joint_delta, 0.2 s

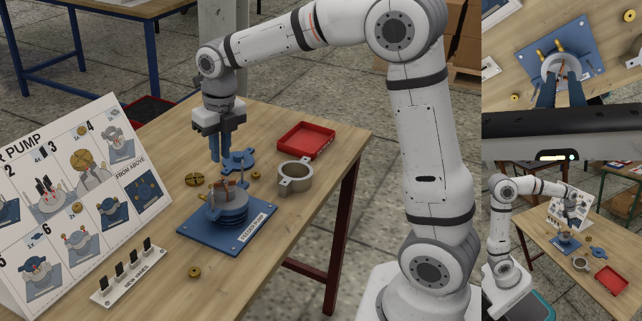R joints 10 14 102 0 63 18, 535 -82 167, 0 0 -100, -46 -89 0, 16. Torso joints 414. Camera 113 694 725, 36 -76 -55, -90 -44 0

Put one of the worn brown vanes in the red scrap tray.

R499510543505450679500
